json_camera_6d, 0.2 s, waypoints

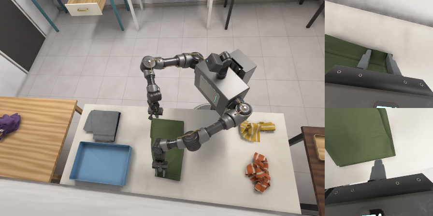R -42 70 1483, 11 50 86, -98 -8 17, 0. L -16 503 1379, 1 89 46, -98 -8 18, 44. Base. Camera 2270, -12 -42 -90
{"right": {"position": [-0.042, 0.070, 1.483], "rotation": [-0.157, 0.864, -0.478, -0.981, -0.082, 0.174], "gripper": 0.000}, "left": {"position": [-0.016, 0.503, 1.379], "rotation": [-0.192, 0.450, -0.872, -0.981, -0.075, 0.177], "gripper": 0.044}, "base": [0.000, 0.000, 0.000]}

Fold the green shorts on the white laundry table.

{"right": {"position": [-0.042, 0.071, 1.483], "rotation": [-0.157, 0.864, -0.478, -0.981, -0.082, 0.174], "gripper": 0.000}, "left": {"position": [-0.018, 0.504, 1.382], "rotation": [-0.190, 0.450, -0.873, -0.982, -0.083, 0.171], "gripper": 0.040}, "base": [0.000, 0.000, 0.000]}
